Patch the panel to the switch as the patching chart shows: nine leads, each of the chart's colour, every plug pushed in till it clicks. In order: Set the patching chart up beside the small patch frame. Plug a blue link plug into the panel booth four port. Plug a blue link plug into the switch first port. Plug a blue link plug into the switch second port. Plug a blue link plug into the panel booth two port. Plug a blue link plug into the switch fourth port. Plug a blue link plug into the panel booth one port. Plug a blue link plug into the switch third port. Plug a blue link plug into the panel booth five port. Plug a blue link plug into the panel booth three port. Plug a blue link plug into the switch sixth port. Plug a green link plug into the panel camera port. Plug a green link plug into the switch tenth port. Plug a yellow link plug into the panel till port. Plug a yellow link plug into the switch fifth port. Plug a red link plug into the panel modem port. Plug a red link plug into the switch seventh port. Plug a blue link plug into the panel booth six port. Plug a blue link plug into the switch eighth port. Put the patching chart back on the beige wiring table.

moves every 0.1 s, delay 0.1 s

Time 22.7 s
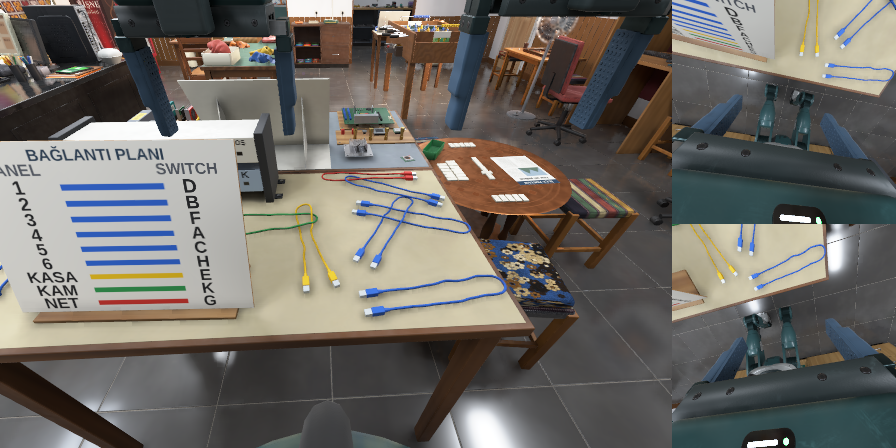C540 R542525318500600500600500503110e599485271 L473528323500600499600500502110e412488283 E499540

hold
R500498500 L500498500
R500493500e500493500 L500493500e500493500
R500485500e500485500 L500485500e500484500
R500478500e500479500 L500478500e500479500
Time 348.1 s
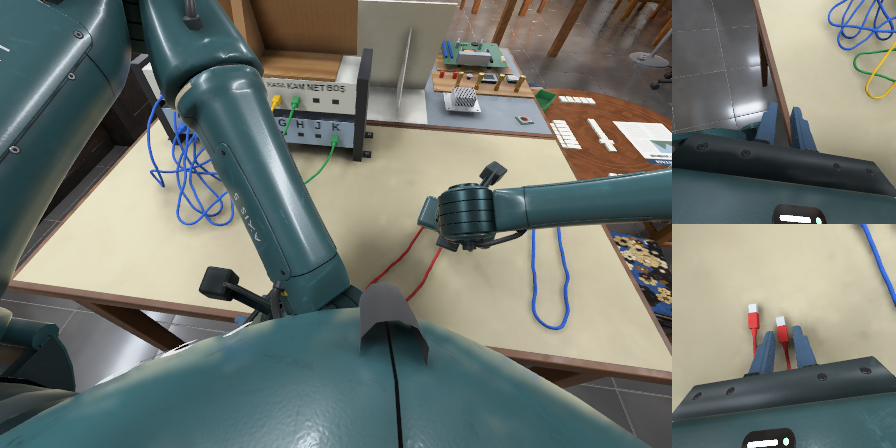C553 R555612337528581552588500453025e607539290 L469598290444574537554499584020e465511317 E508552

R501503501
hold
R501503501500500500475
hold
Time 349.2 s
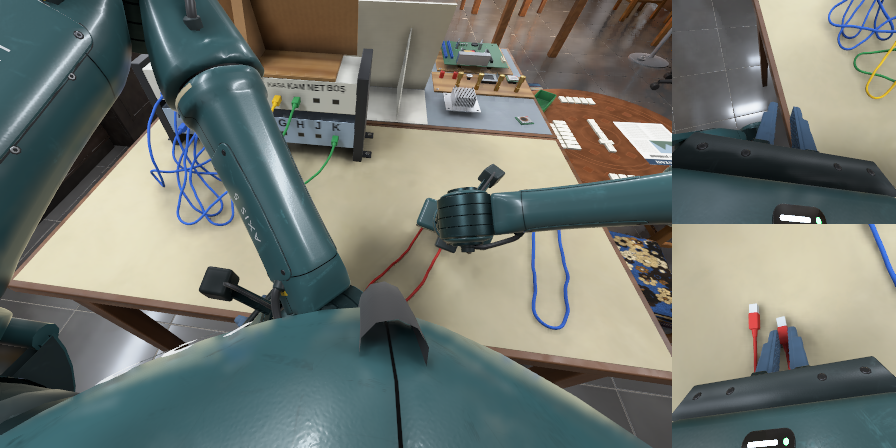C553 R555613338527580553588501453013e607539290 L469598290444574537554499584020e465511317 E508552

R506475493499501500500 L525499517498511498508
R517469484499502500500 L536498525497517497500
R531473473499503500500e530480470 L543498530497521497500
R540481467500503500500 L547497532496522496500
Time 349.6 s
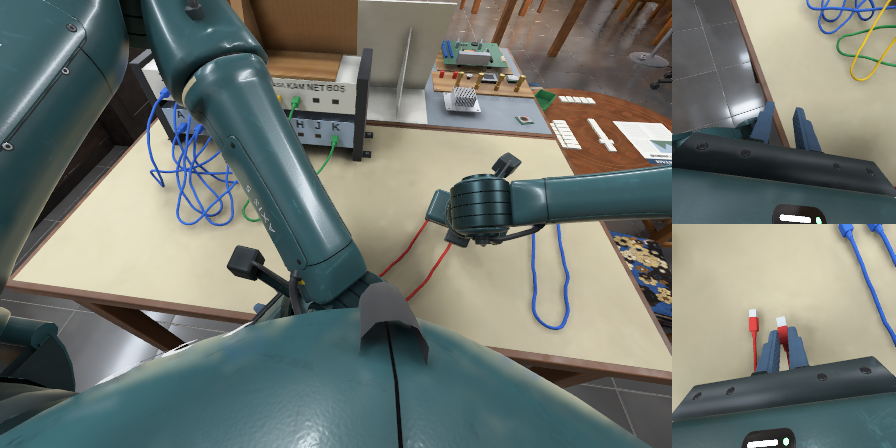C553 R558605334528581552588500452013e611535286 L478597296452577542566500575028e465510317 E508552

R545487466500504500500 L549498532496522496500
R548494469500504500500 L548498532496522497500
R549497473500504500500 L548498532496523497500
R547498479500503500500 L548497532495522497500
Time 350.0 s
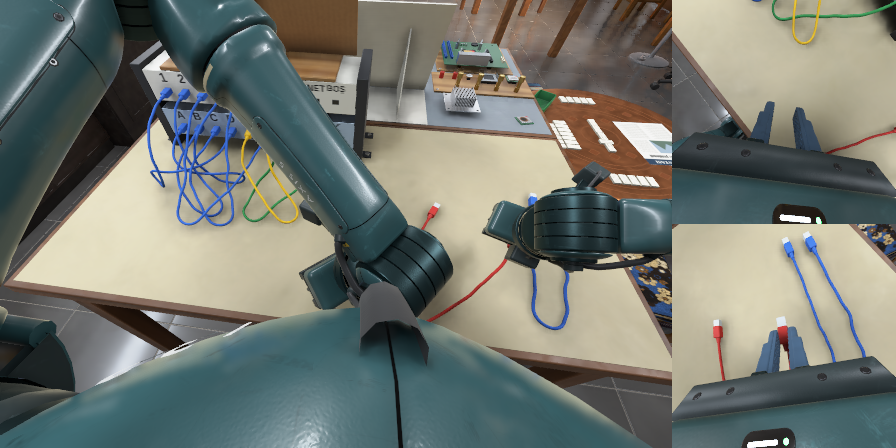C553 R577599321531581551585500448013e626531265 L498597309470581549586501551028e465509316 E508552

R542499486499503500500 L548498531495522497500
R530499492 L548498531495522498500
R518500496500501500500 L547499531495522498500
R508500498 L547498531495522499500
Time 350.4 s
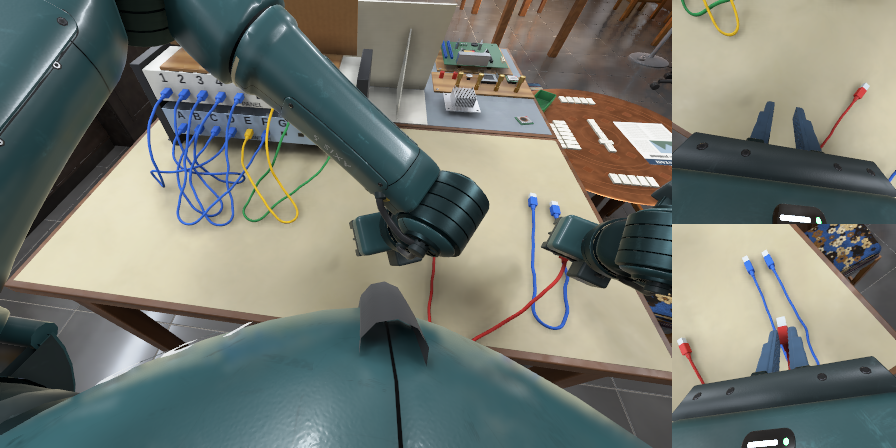C553 R594599314533581549583500445013e634534243 L518596322488586550598501522028e465510317 E508552

L547498530495522499500
R500500500 L547499529495522499500
L545502529495521500500
L535510526497516500500
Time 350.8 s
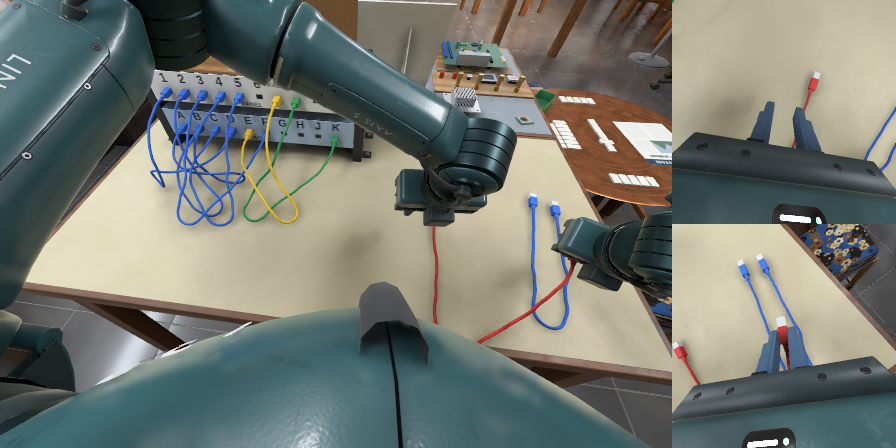C553 R596599314533581549583500444013e634534240 L538595334503590544600501491028e468515317 E508552

L524517520498510500500
L512518512499505499500
L505514506
L501507502
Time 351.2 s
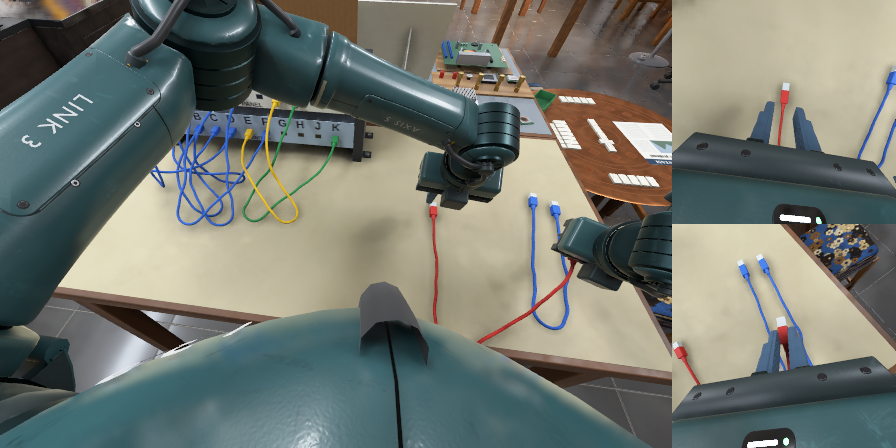C553 R596599314533581549583500444013e634534240 L549600343510591539597500474028e474524317 E508552

L501502500500500500500
hold
hold
hold
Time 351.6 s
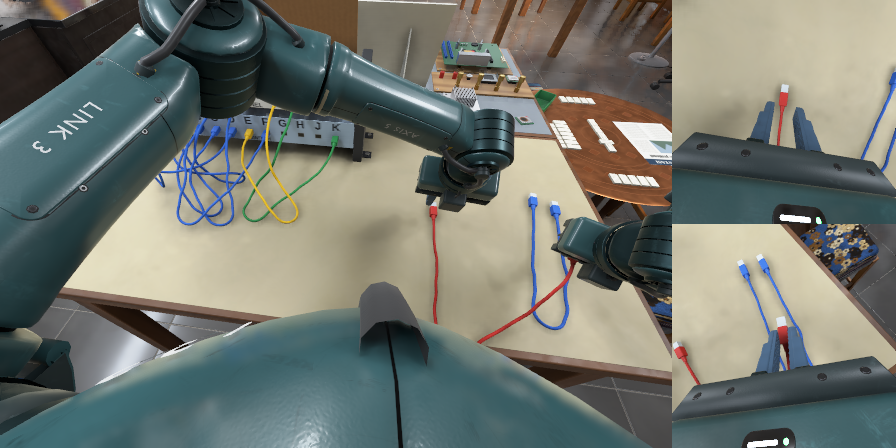C553 R596599314533581549583500444013e634534240 L550602344510591539597500474028e474525317 E508552

L500503500504499499500
L500506501508498498500
L501508501512497497500
L501509502515496497500
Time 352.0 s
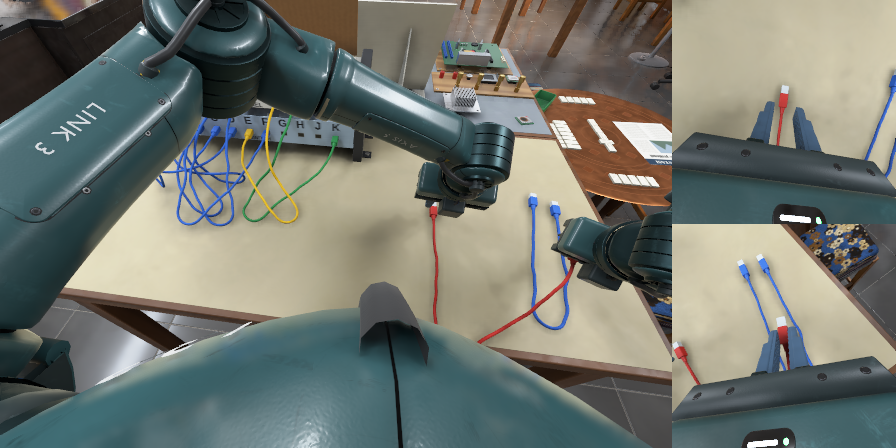C553 R596599314533581549583500444013e634534240 L550604344511588546597500476028e475525317 E508552

L501510501516496497500e510511497
L501510502515496497500e505520500
L501513503511497497500e504526501
L501516505507499498500e500527502
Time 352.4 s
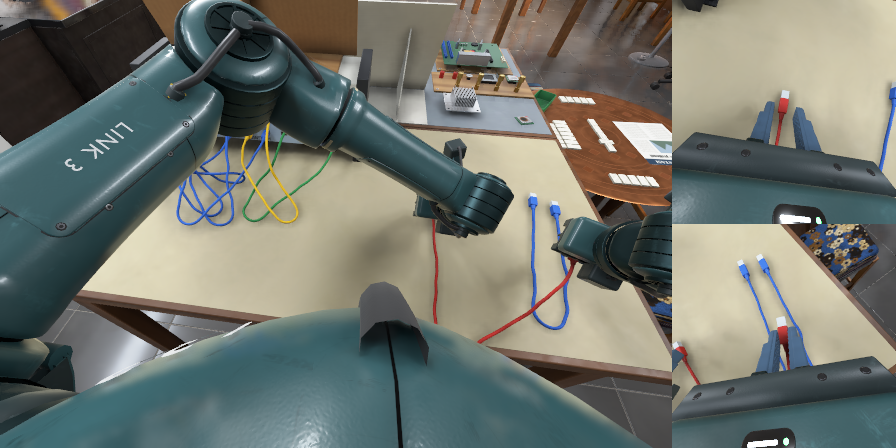C553 R596599314533581549583500444013e634534240 L550608345512575565598500482028e478529316 E508552

L501515505e499522501
L500511505501500500500e498517501
L501506502
L500502501
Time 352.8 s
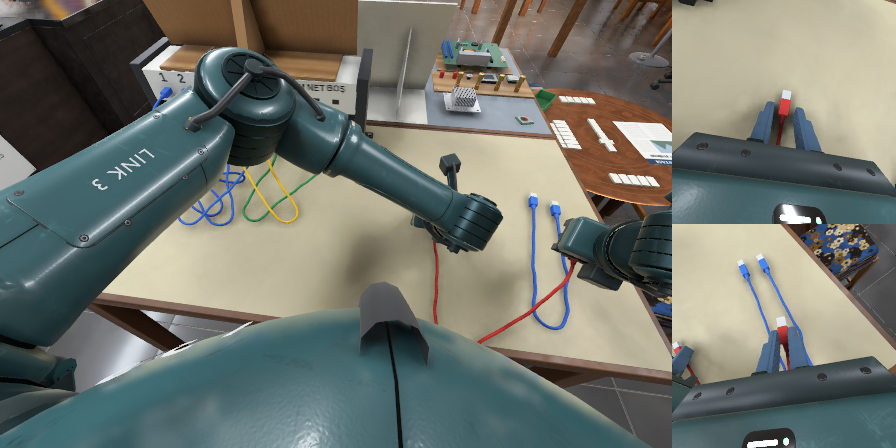C553 R596598314533581549583500444013e634534240 L550613347512572568598500482028e478538316 E508552

L500502501500500500500
L500502501500500500473
hold
hold
hold
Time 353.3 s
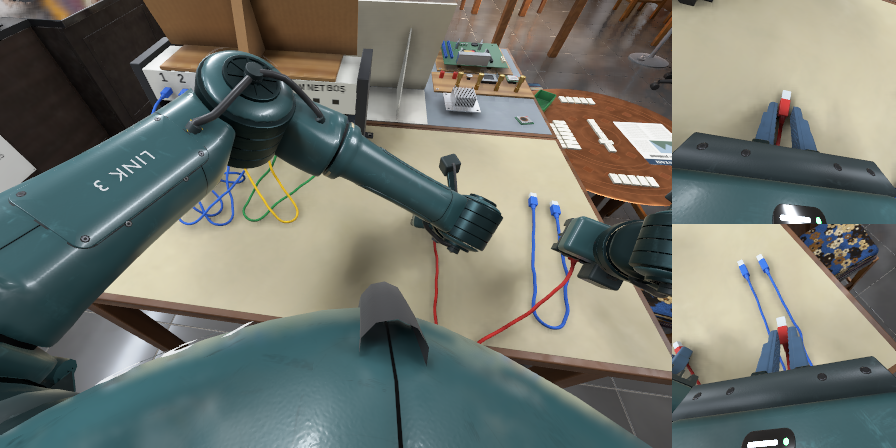C553 R596598314533581549583500444013e634534240 L551613347512572568598500482016e478539316 E508552

hold
hold
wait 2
L499488501
R498500502 L498474501
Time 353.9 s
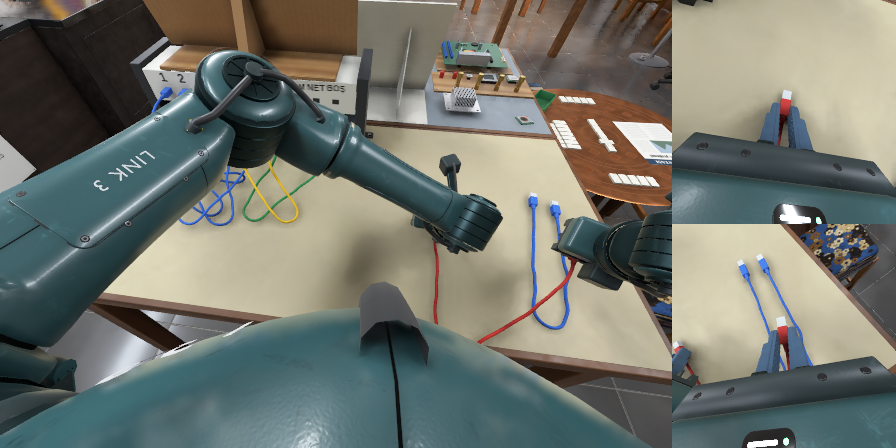C553 R596598314533581549583500444013e634534240 L550613347512572568598500482013e478538316 E508552

R490496507500499500500 L493460503
R479492513500497500500e494491528 L484454506500499500500
R467488521500494499500e489484543 L471458511
R459485525500493499500 L460466514
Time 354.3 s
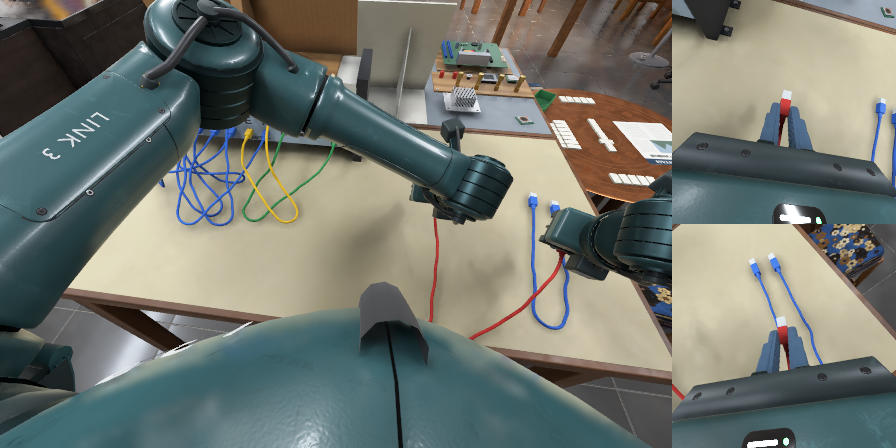C553 R592597317532581550584500446013e633533246 L547598348512572568598500482013e472529318 E508552

R456484527500493500500 L455472516
R455485527500493500500 L453473516500499500500
R455484528500493500500 L453474516
R455484528500493500500 L453474517
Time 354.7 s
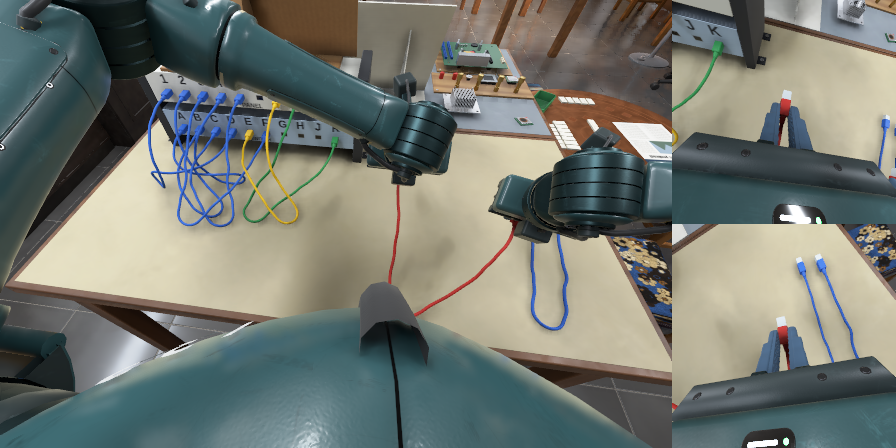C553 R571591329527581553590499456013e625527267 L527584355512572569599499483013e453518321 E508552

R455484528500492500500e469486536 L453474517500499501500
R455484527500492500500e468486532 L453474516
R455484528500493500500 L453475516
R456484527500493501500 L452477517500499500500
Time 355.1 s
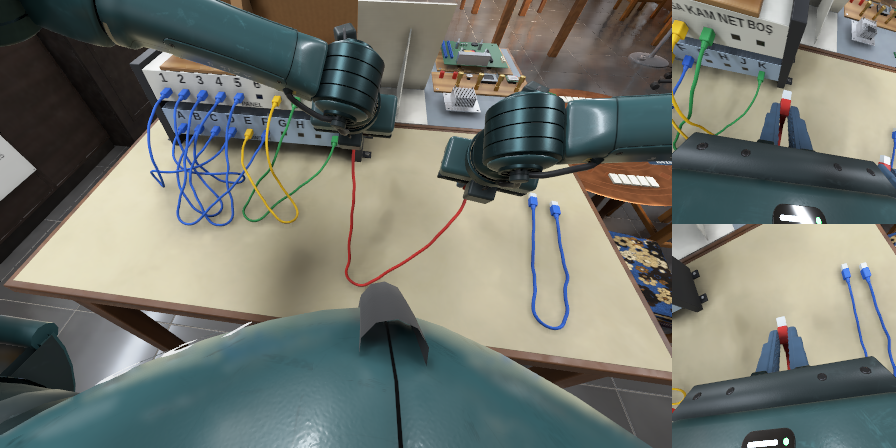C553 R552583340521581555594499466013e612521283 L507573362511572569599500484013e433511319 E508552

R455484528501492501500 L450482518
R455484528501492500500 L449489518500499500500
R455484528500493500500 L447496518501499500500
R456484527500493501500 L447503518
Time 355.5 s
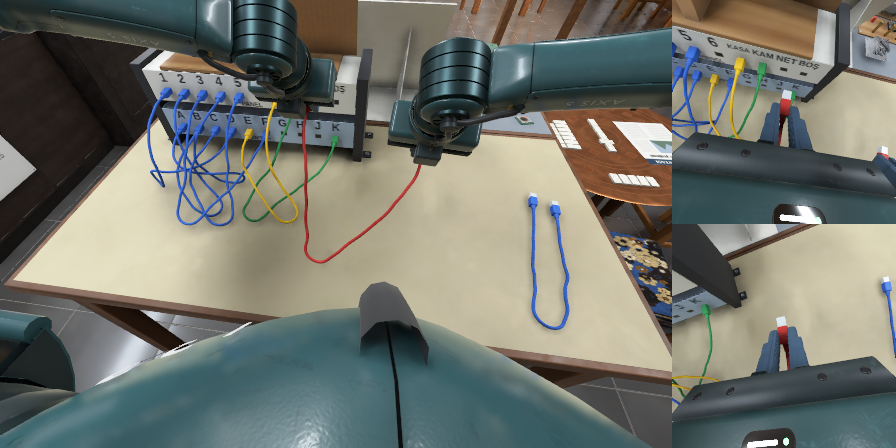C553 R533577352515581557597500476013e597518294 L486566370511572569599500485013e413509312 E508552

R461486523501493501500 L448509517500499500500
R468489520501494500500 L450516517e469513482
R478492514 L461524514500499500500
R486495508500498501500 L472532510
